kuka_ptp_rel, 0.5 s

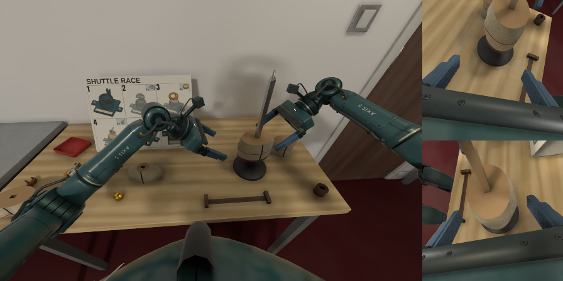R joints 65 53 -58 79 -58 88 -77, 493 -222 153, -14 75 -65, 98 18 -1, 110. L joints 49 21 -47 103 -109 71 -20, 472 -49 143, 15 -75 -64, -98 -20 0, 105. Torso joints 312. Base. Head -4 42. Camera 112 -6 486, 74 -5 -67, -7 -100 0

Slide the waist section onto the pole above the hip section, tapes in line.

R: PTP_REL {A1 0.73, A2 0.37, A3 0.43, A4 -1.36, A5 0.36, A6 1.69, A7 -0.63}
